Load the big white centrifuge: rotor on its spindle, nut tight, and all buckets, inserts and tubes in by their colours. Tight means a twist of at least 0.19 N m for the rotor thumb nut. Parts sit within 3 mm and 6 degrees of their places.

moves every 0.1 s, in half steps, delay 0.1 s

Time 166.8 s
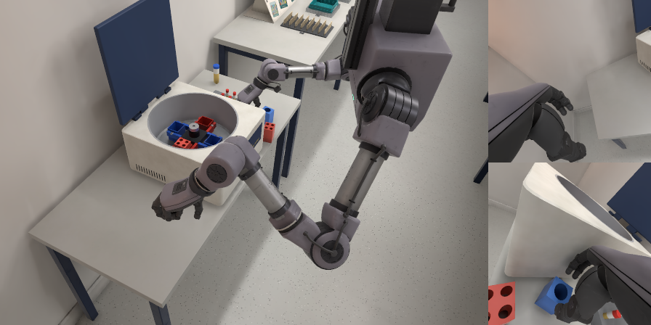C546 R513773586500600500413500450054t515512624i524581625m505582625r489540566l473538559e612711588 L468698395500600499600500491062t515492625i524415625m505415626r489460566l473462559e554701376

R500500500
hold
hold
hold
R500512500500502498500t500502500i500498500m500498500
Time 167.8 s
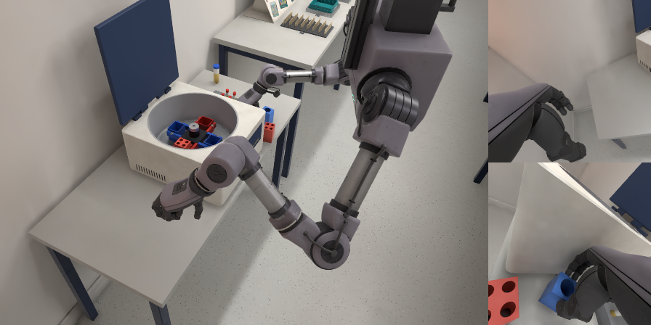C546 R513780586501600499412500452044t515517624i523576625m505576625r489540566l473538559e611714584 L468698395500600499600500491062t515492625i524415625m505415626r489460566l473462559e554701376

Ri500495500m500495500
R500500502t500501500i500499500m500499500
Rt501518496i499492498m500492497r500500498l500500499
Rt503536489i499483496m500484494r500500497l500500497
R500496500t505547480i498477493m500478491
R500482500i498477493r500500497
R500462500t506546480i498474492m500476491r500500497l500500498
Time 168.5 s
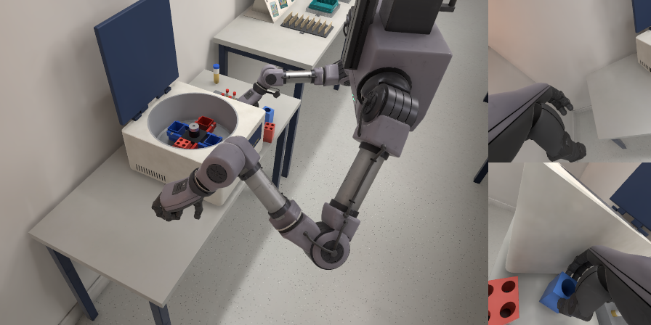C546 R513779586500600499412500452036t514521624i523572625m505572625r489540563l473538557e610714584 L468698395500600499600500491062t515492625i524415625m505415626r489460566l473462559e554701376

R500436500m500475490l500500498
R500414502r500500497l500500498
R500392502t507546479m500476490l500501498
R498376502500500500500
R496374498504500496500r500501498l500501498
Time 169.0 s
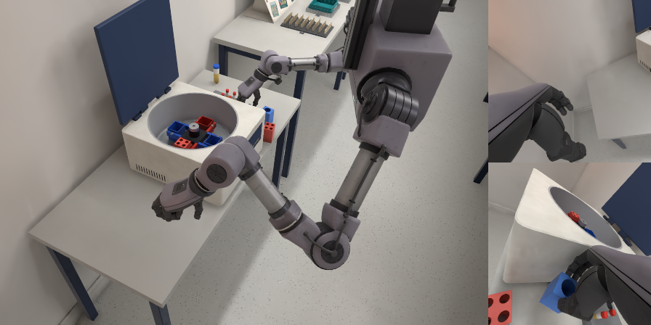C546 R513757586500600500412500452036t514521624i523572625m505572625r489540559l473538554e614698602 L468698395500600499600500491062t515492625i524415625m505415626r489460566l473462559e554701376

R490374494506502492500
R471384487500514498500
R451396480496524504500r500501498l500501499
R441432475496526506500
R437466473496524504500
